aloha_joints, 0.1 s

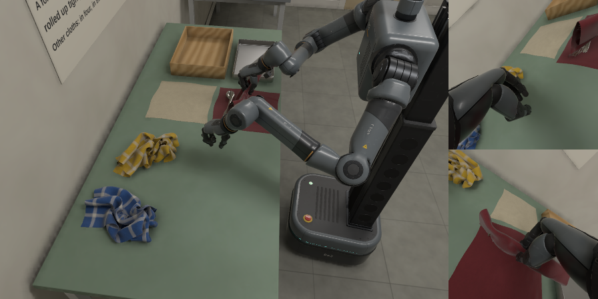R joints 41 24 -59 110 11 -101 82, 529 10 122, 1 0 -100, 98 -20 1, 1, tips 16 33 124, 24 50 125, 6 50 125, -13 49 121. L joints 10 49 -10 111 48 -69 7, 577 316 108, 1 0 -100, -95 33 -1, 18, tips 17 -29 124, 25 -64 125, 6 -64 125, -13 -40 66. Torso joints 666. Base. Camera 361 1114 963, 16 -66 -73, -97 -24 1
[0.177, 0.849, -0.169, 1.934, 0.833, -1.196, 0.120, 0.19, 0.017, -0.029, 0.124, 0.025, -0.064, 0.125, 0.006, -0.064, 0.125, -0.013, -0.040, 0.066, 0.717, 0.416, -1.029, 1.926, 0.188, -1.754, 1.426, 0.01, 0.016, 0.033, 0.124, 0.024, 0.050, 0.125, 0.006, 0.050, 0.125, -0.013, 0.049, 0.121, 0.666, 0.000, 0.000, 0.000]

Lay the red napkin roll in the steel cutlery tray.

[0.192, 0.822, -0.206, 1.951, 0.760, -1.211, 0.200, 0.19, 0.017, -0.030, 0.123, 0.025, -0.064, 0.125, 0.006, -0.064, 0.125, -0.013, -0.040, 0.066, 0.675, 0.530, -0.990, 2.001, 0.226, -1.691, 1.363, 0.00, 0.017, 0.042, 0.122, 0.023, 0.043, 0.122, 0.006, 0.049, 0.124, -0.012, 0.048, 0.121, 0.666, 0.000, 0.000, 0.000]
